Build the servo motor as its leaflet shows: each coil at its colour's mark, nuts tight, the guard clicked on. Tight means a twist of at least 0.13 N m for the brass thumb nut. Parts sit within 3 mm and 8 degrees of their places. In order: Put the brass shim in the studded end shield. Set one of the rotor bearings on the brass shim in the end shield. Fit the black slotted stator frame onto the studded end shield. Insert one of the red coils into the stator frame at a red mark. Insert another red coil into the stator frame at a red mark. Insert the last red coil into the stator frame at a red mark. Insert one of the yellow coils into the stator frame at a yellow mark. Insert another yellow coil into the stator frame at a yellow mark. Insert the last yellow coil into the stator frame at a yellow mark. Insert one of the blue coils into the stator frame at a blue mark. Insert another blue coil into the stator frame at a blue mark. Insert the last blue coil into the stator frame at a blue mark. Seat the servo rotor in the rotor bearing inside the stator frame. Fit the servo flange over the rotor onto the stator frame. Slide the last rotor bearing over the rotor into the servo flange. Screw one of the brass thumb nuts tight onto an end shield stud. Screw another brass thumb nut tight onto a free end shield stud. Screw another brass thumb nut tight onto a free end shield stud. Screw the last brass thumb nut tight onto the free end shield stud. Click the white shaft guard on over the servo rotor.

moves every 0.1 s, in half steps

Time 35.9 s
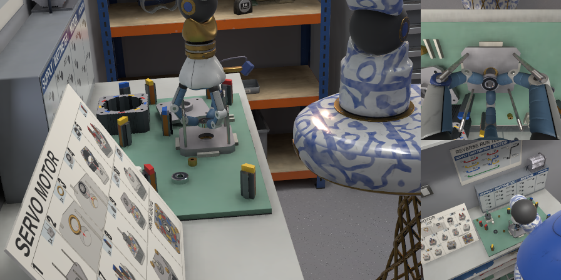C526 R490632546499600500457500410026t500477632i517510631m482510631e545514522

R500500500
hold
R498502499
R499510497502500497500
R499520497503500495500
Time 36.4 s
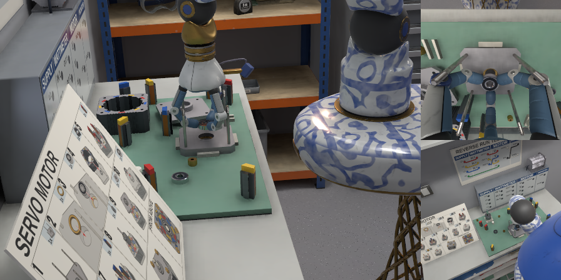C526 R490633546500600501457501410026t500477632i517510631m482510631e544515521

R499524497503500495500
R498520499
R500512500
R500508500
R500508500e494506494
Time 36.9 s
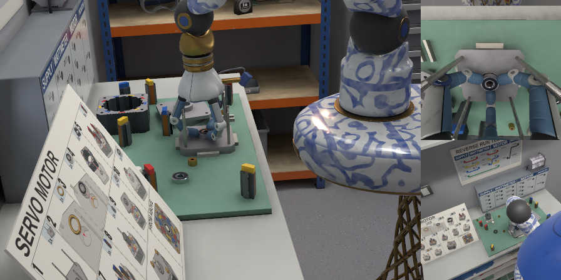C526 R490638545503600502457503410026t500477632i517510631m482510631e540518519

R500506500e497504494
Re499502497
R500502500t500509495m510492494
hold
hold
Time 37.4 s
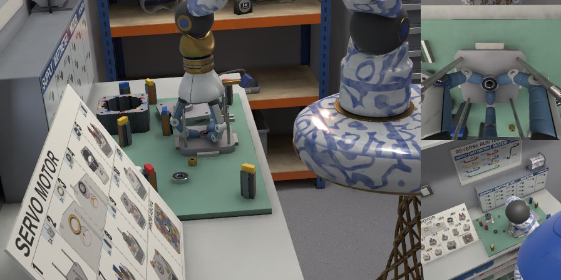C526 R490639545502600502457503410026t500477632i517509631m482510631e540519518

Rt500507497i491495495m508494496
R500502500t500502499i497498499m503498499
Rt500499500i501500500m500501500
Rt500499500i501501500m499501500
Rt500498500i502501500m498501500
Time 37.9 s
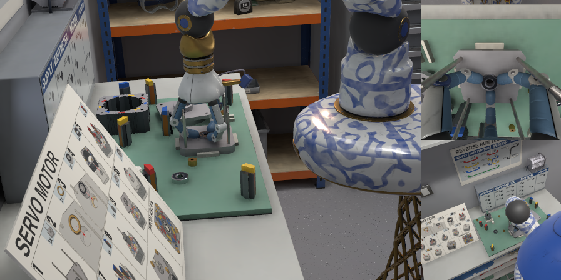C526 R490639545502600502457503410028t500476632i518510631m482510631e540519518

R500498500t500497500i503502500m497502500
R500482500t500496500i503502500m496502501
R500464500t500498500i503502500m496502501
R500446500499500502500
R500432500498500503500i502502501m499501501e547470518
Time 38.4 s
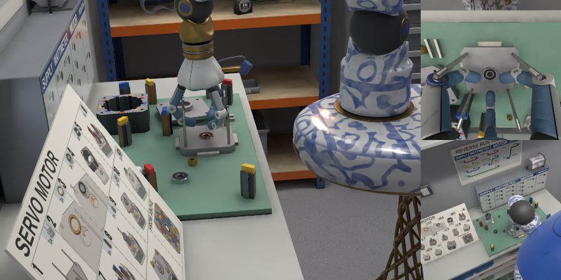C526 R490632545502600502457502410036t500473632i522512632m478512632e545515520

R502426501m499501501
R502426501499500502500
R500440500499500502500
R500458500
R500478500
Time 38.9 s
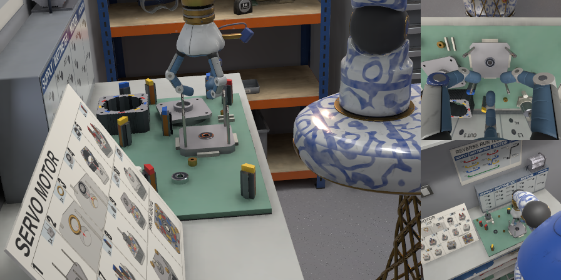C526 R490615545499600500457500410038t500473632i523513632m477513633e556508527

hold
hold
hold
Rt500498502i502501502m498502502
Rt500487510i512507510m488507510
Rt500472515i530517516m471517516
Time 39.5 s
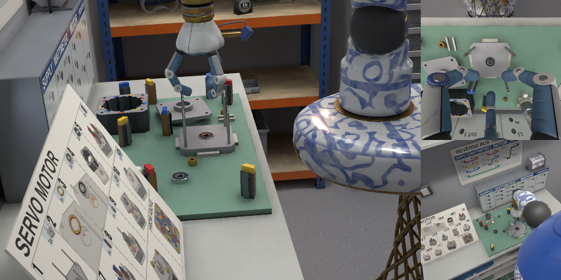C526 R490615545499600501457500410044t500469635i526515635m474515636e557508528

Rt500459513i540523512m461523512
Rt500462505i536521504m465521504
Rt500473499i523513498m477513498
Rt500485498i510506498
Rm496502499
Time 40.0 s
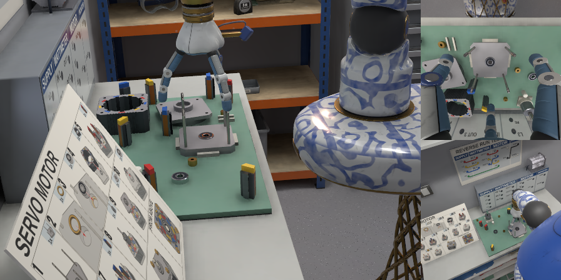C526 R490615545499600501457500410142t500419647i570541647m430541647e557508528

hold
hold
R493492505t500502500i499499500m501499500
R480486511500498500500
R456490528502494501500
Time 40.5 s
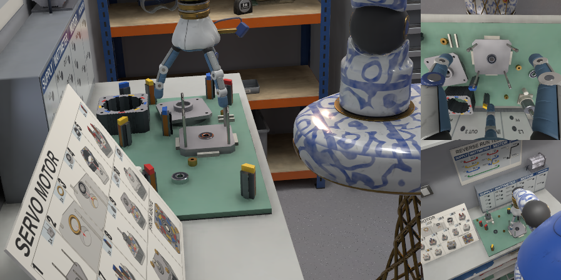C526 R487613547499600501458500409142t500419647i570540647m430540647e556509528

R434496543502490501500e438528483
R416498553499488502500e417538487
R409498558499484502500
R405500561499482502500
R405500561499482502500
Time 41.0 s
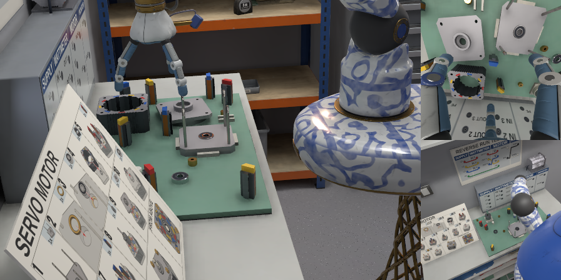C526 R464612562500600501471501404142t500420647i570540646m430540647e534519527

R408506560501484503500
R415514555501484503500
R434530543501488503500e437550526
R453544529501492503500e453544517
R476552514500494504500e470530508
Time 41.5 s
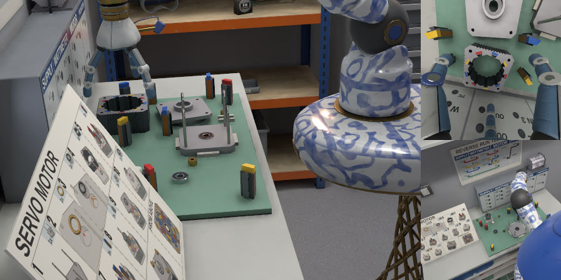C526 R446620573500600501482501402142t500420647i570540646m430540647e515532534

R493548505
R499528502501498503500
R500510500
R498500499500500500500
hold
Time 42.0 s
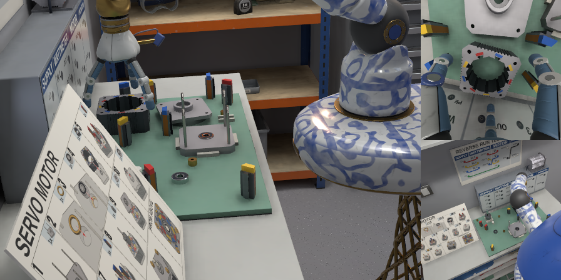C526 R446625574499600501483501401142t500420647i570540646m430540647e512535535

R501500498
hold
R500502500
R502514501
R502526501
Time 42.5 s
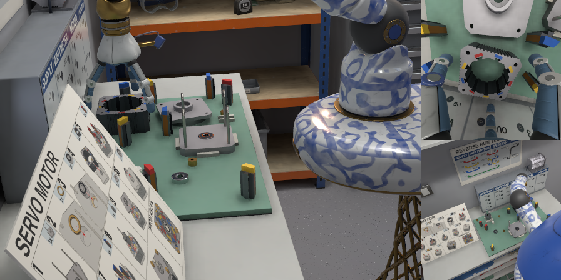C526 R446628574499600501483501401142t500420647i570540646m430540647e512535535

R502526501
R500518500
R500510500
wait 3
Rt500504500i495498500m505498500
hold
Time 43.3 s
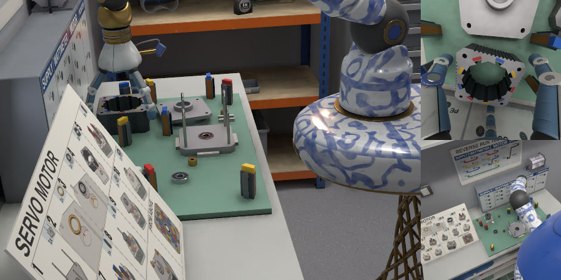C526 R446631574499600501483501401142t500420647i570540646m430540647e511537535

Rt500504500i496498500m504498500
Rt500503500i496497500m504498500
Rt500503500i496497500m504498500
Rt500503500i496497500m504498500
Rt500503500i496498500m504498500
Rt500503500i496498500m504498500
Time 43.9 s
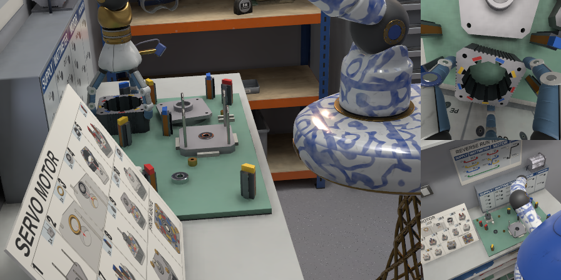C526 R446631574499600501483501401126t500428647i560535647m439535647e511537535

Rt500503500i500501500m499500500
Rt500503500i501501500m499500500
Rt500505501i491495502m509495502
Rt500519502i473484501m527484501
Rt500532500i457475495m543475496
Rt500536499i453473493m547474493
hold
Ri454473492
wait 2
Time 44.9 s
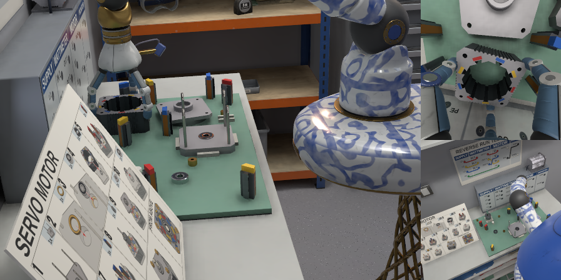C526 R446631574499600501483501401119t500432647i558534647m441533647e511537535

R501476498500498500500
R503450499500492500500
R504424498499478502500e526468503
R509406496499464502500e532462505
R517402491500452500500
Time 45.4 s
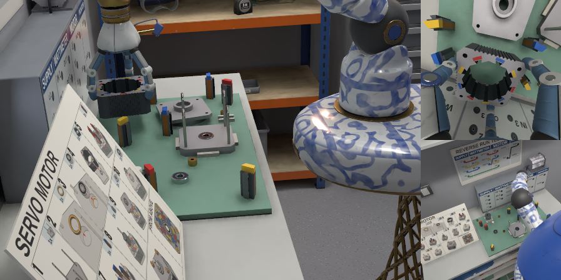C526 R447618573499600501498501400119t500432648i558534647m442533647e516531535

R526408487500444500500
R540428479500440500500
R552448470500438500500
R567470460501436498500
R576486456501434498500
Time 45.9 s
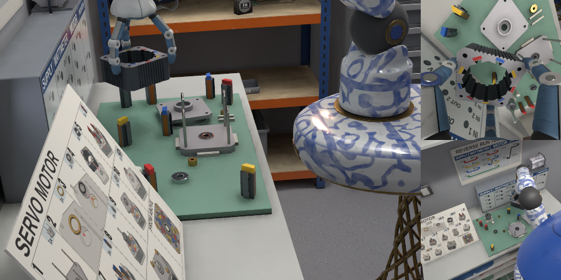C526 R458602566499600501552502415119t500432648i558533647m442533647e532517537

R580494454500432500500e579454507
R580496454500432500500
R580496454501436498500
R580494454501442498500
R578496457499450497500
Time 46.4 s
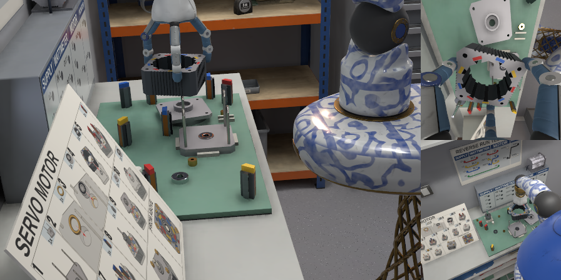C526 R477602555498600501589502455119t500432648i558533647m442533647e554506542

R571498460498460499500
R549502471498474499500
R531506483499486497500
R511504493
R504500498500500500500
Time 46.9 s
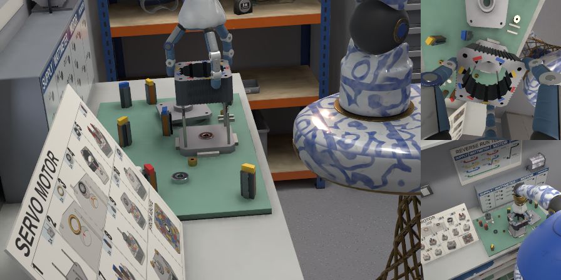C526 R491604547499600501598501481119t500432648i558534647m442533647e564503548

R500496500
hold
Ri454472492m546476493
R500500500
R502506501
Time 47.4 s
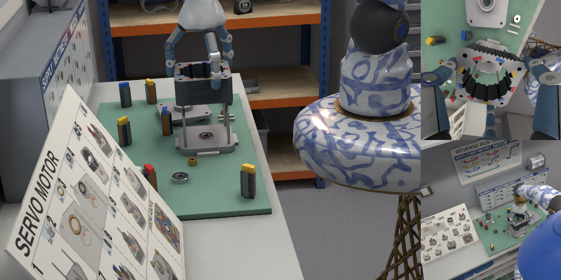C526 R491604547499600501598501481119t500432648i559533647m442533647e564503548

R502508501
R500508500
R500508500
R500508500
R500502500497500501500
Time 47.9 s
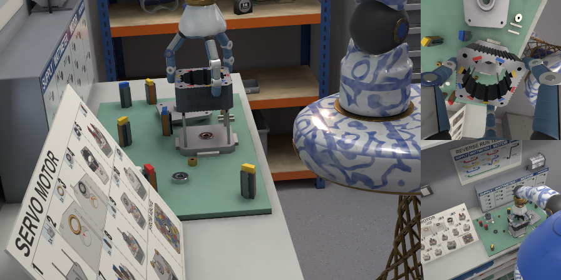C526 R491608547499600501598501481119t500432648i559533647m442533647e562504546

hold
hold
hold
R502510501
R502526501
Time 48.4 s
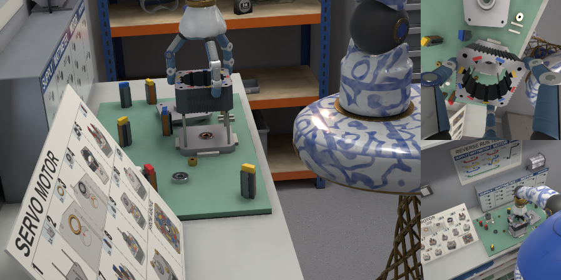C526 R491609547499600500598501481119t500432648i559533647m442533647e562504546

R500540500
R500548500e468510491
R500552500e465510501
R500546500e467510504
R502534501e475508504
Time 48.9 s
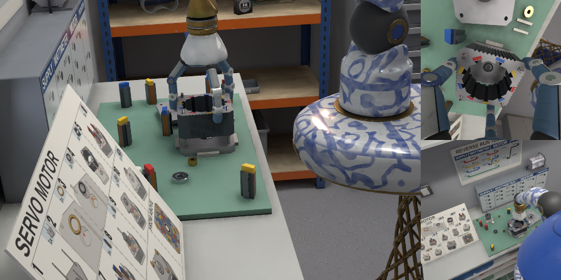C526 R491621547499600500598501481119t500432648i559533647m442533647e553506544

R502520501e484506504
R500510500e491504504
R500504500e495502501
Re497502501
hold
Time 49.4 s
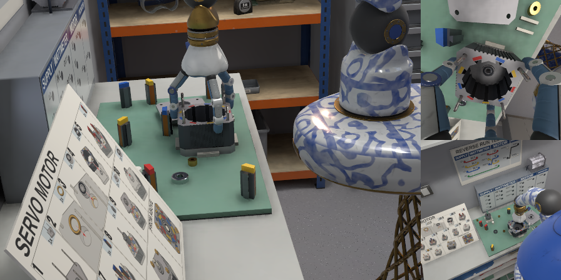C526 R491627547499600500598501481119t500432648i559533647m442533647e550507544

hold
R500500500500500500500t500518501i476485500m524487500
R500502500t500501500i500500501m500500501
Rt500499500i501500500m499500500
R502498501500500500500t500498500i501501500m499501500
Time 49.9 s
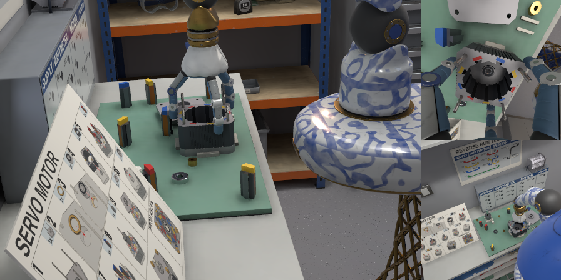C526 R491627547499600500598501481124t500430647i561535647m440534647e549507544

Rt500498500i501500500m499500500
Rt500498500i502501500m498501500
Rt500493500i506504500m493504500
R500498500i505503500
R500488500t500496500m496503500
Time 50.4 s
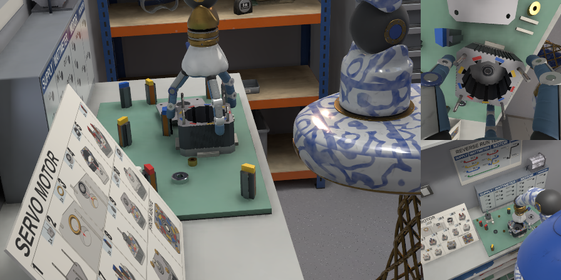C526 R491627547499600500598501481138t500422647i567538647m433538647e550507544

R500474500
R500462500
R500456500
R500462500
R500472500
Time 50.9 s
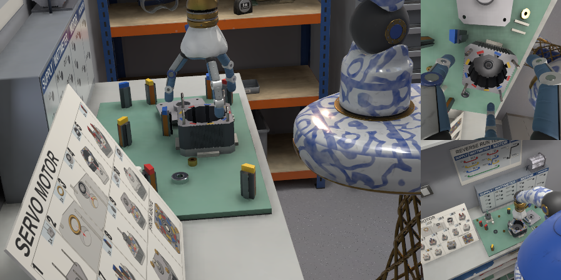C526 R491617547498600500598501481139t500422647i567538647m433539647e556505546

R500484500
hold
hold
hold
R500494500t500506500i495498500m504498500
R498486499502502501500t500511500i490495500m509495500
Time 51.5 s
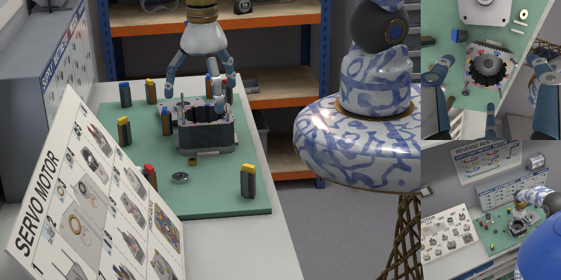C526 R491615547499600500598501481137t500424647i566538647m434538647e558504547

R495484493502506501500t500511500i490495500m509495500
R490486485500508500500t500508499i490494499m509495499
R485488478498510499500t500505499i490494499m509495499
R482490471500514500500t500504499i490494500m509495499
R479492465500520500500t500505500i489493500m510494500
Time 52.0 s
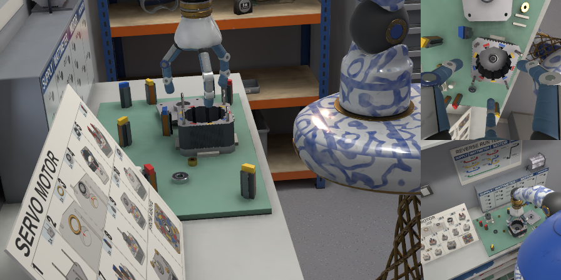C526 R489612543499600500597502474107t500437647i551530646m447531647e557505546

R476496458500524500500t500507500i489493500m511494500
R471498453500528500500t500508500i489494500m511494500
R471498453500530500500t500509500i489494500m510494500
R471498453497534501500t500509500i490494500m510494500
R471500453499536502500t500509500i490494500m510494500
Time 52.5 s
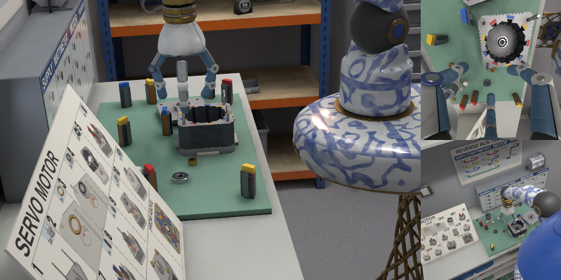C526 R481611530499600501585501448073t500449646i534520646m463521647e551507540

R470500452500538500500t500510500i490495500m510494500
R470498452500538500500t500512500i496498500m509495500
R470500452499540502500t500512500i496498500m504498500
R471500453499540502500t500512500m504498500
R471500453497540501500t500503500i495497499m505497499
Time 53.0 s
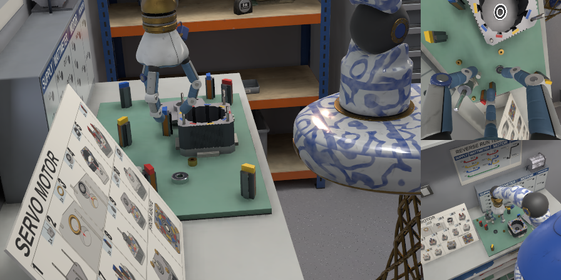C526 R473611518499600501561502420047t500466647i526515646m473515647e544511533

R470500452497542501500t500511496i483490493m518489493
R471500453500542500500t500503500i500500501m500499500
R471500453500540500500t500509498i493496497m507496497
R471500453499538502500t500499502i509505503m491505503
R470500452499538502500m494504502
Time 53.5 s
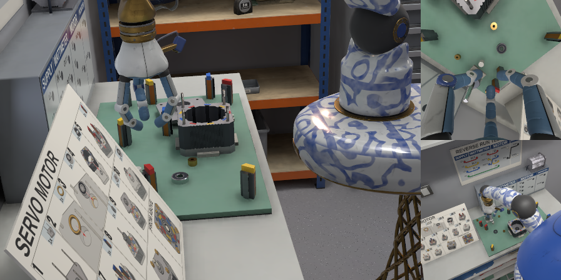C526 R465611505499600501527501404029t500475645i518510644m482510644e538517524

R470502452499536502500e480530463
R470504455499534502500e480532463
R473506454498532499500t500499500
R474510457498530499500
R477516464499524502500
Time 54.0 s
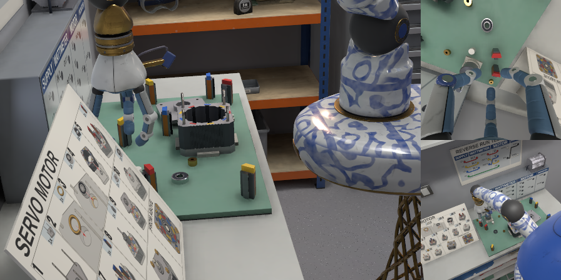C526 R457612492499600501495501400041t500472646i525514646m475514646e532526515

R482520471499520502500
R486522480499516502500
R488524484499514502500
R494528490499512502500
R496528495500508500500
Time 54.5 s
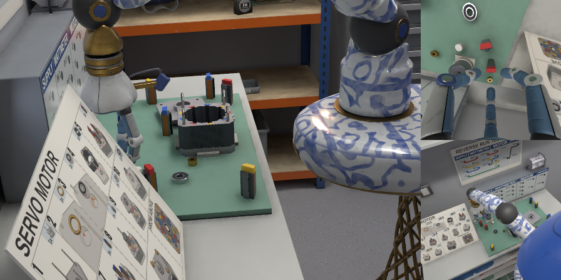C526 R454619487498600501480500402041t500471646i525514646m475514646e528531511

R498524499500504500500
R500520500
hold
hold
R500500500
hold
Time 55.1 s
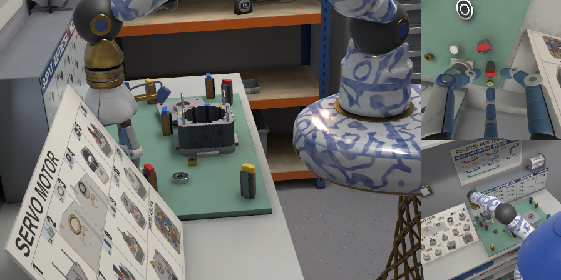C526 R453623487498600501478500402041t500471646i525514646m475514646e527533510

hold
hold
R500514500t500504500i497498500m504498500
R499530502
R499532502t500504500i497498500m504498500
R500522500t500504500i497498500m504498500
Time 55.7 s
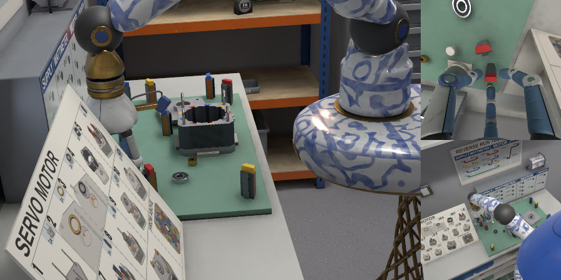C526 R453628487499600501478500402034t500475646i522513646m479512646e526534509

R500512500t500504500i497498500m504498500
Rt500504500i497498500m504498500
Rt500504500i496498500m504497500
Rt500504500m504497500
Rt500504500i496498500m504497500
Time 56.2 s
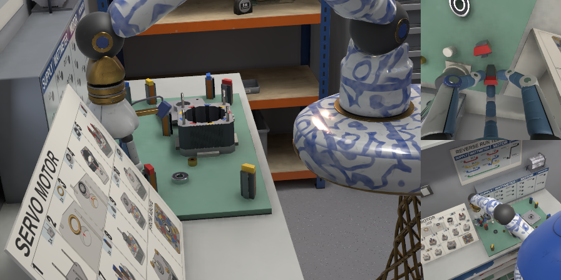C526 R453630487498600501478500402023t500481646i518510646m484509647e525535509

Rt500499500i496498500m504498500
Rt500499500m502499500
Rt500505498i496498498m505497497
Rt500512495i488493493m513493492
Rt500518492i481489488m520489487
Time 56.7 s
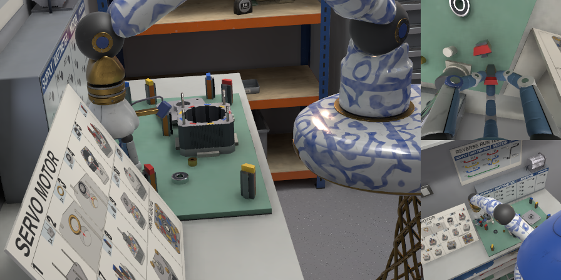C526 R453630487498600501478500402017t500483646i515509646m487508646e525535509

Rt500517492i480488487m520488487
hold
hold
Rt500516492m519489488
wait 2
R500494500
R500488500
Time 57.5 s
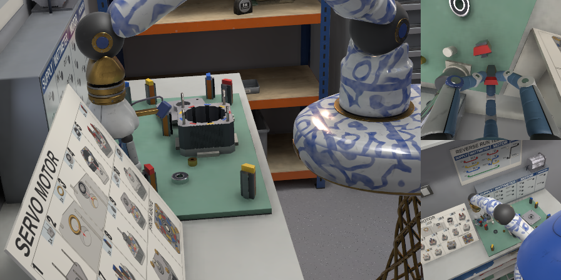C526 R453629487498600501478500402016t500484646i515509646m487507646e526535509

R502470501
R502450501
R500422500
R501404503498498499500e519474511
R506404510498490499500
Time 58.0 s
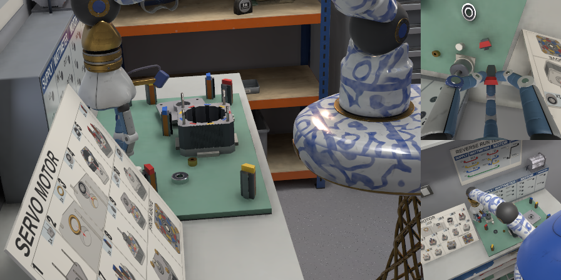C526 R453616487498600500478500402016t500484646i515509646m487507646e529530512

R512420519501482498500
R520450533501480498500
R530476545500480500500
R542490563500472500500
R552496581503464499500
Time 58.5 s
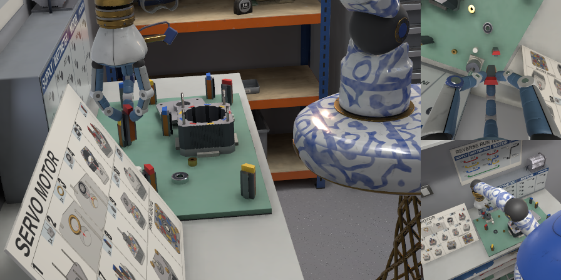C526 R459602495498600499495499400016t500484646i515509646m487507646e537519520

R558498591503458499500
R561498595501454498500
R562498596501454498500
R562498596501456498500t500516491m519490488
R560498592503460499500
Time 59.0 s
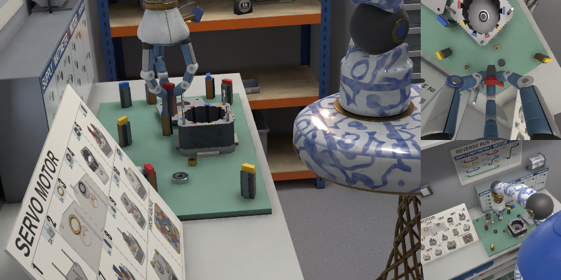C526 R476602522498600500538500408016t500484646i515509646m488507646e551508537

R554500587503468499500
R541508565501478498500
R526520543501486498500
R513532521501492498500
R505536507
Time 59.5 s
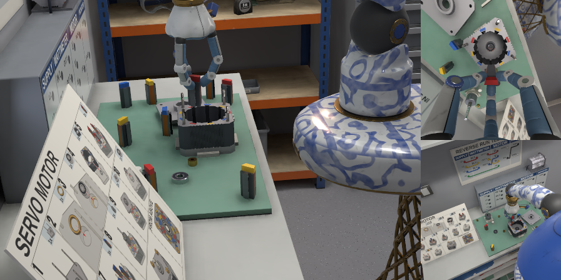C526 R486606537499600500555500417016t500484646i515509646m488508646e558505544

R501524503
R500508500502500501500
hold
R500498500
R497500501
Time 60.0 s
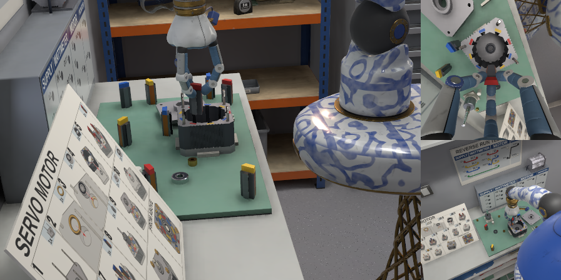C526 R486609537499600501556501417016t500484646i515509646m488508646e557505543

R497510501
R497518498
R498518499501500498500
R500514500
R500510500
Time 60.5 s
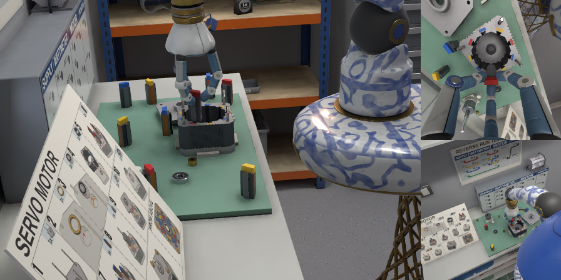C526 R485613537500600501556501417016t500484646i515509646m488508646e554506542

R500510500
Ri480489488m519490489
hold
hold
R500516500
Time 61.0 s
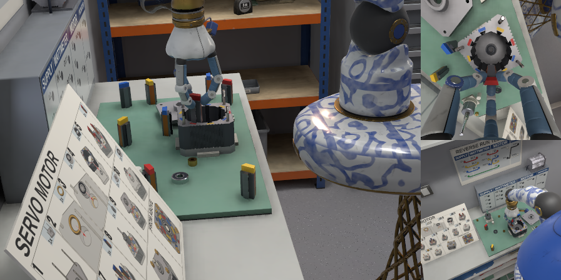C526 R485615537499600501556501417016t500484645i515510646m487508646e553506541

R500532500
R500534500
R502526501e487506486
R502514501
R500504500
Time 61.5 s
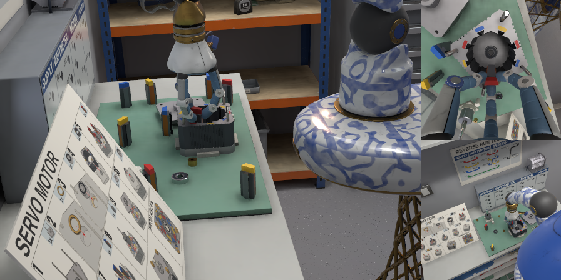C526 R486622537500600501556501417016t500484645i515510646m487508646e549508539

hold
hold
R500500500t500508497i489493495m510495495
R500502500t500499500i499500500m501500500
Ri501500500m499500500
Rt500499500i501501500m499501500
